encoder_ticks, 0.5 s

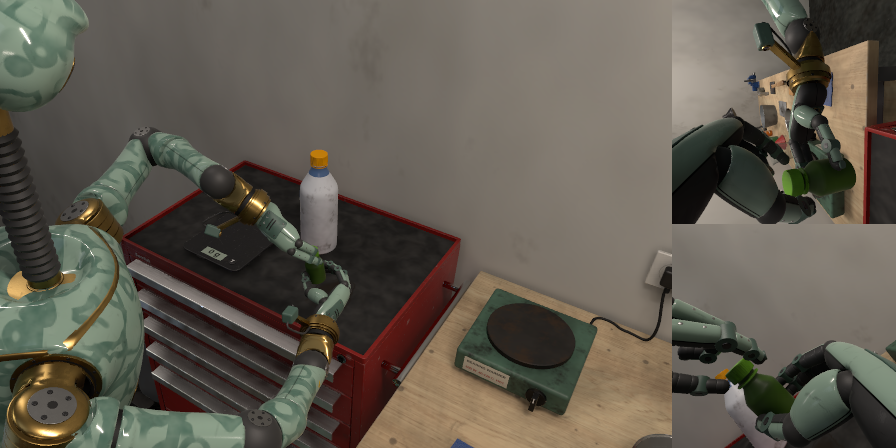R joints 70 5 77 65 -109 27 89, 438 182 174, -25 97 1, 96 25 16, 27, tips 14 19 104, 19 58 105, 3 58 105. L joints 111 73 81 135 -119 -52 -4, 423 181 220, 63 27 -73, -42 91 -3, 25, tips 13 -13 105, 13 -66 106, 5 -36 62. Torso joints 835. Camera 287 -627 867, 18 79 -58, 98 -21 2
2841,2101,2925,2787,804,2359,3056,27,14,19,104,19,58,105,3,58,105,3307,2875,2968,3584,694,1452,2002,25,13,-13,105,13,-66,106,5,-36,62,835

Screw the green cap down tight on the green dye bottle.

2835,2133,2963,2852,834,2278,3048,12,17,52,90,17,35,97,4,46,100,3286,2765,2995,3607,572,1251,2262,26,13,-13,105,13,-66,105,5,-37,62,835
